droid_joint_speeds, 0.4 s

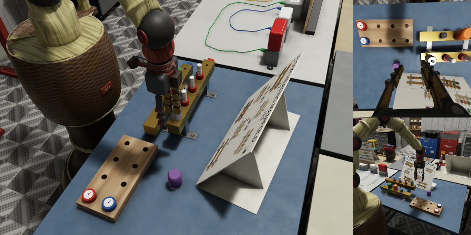R joints 13 16 32 86 1 46 -24, 598 -128 200, -1 1 -100, -18 98 1, 54. Torso joints 278. Base. Camera 1002 -612 859, -42 54 -73, 84 54 -8

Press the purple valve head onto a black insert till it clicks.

[0.18, 0.45, -0.06, -0.41, -0.01, 0.01, -0.15, 0.59, 0.000, 0.000, 0.000, 0.000]
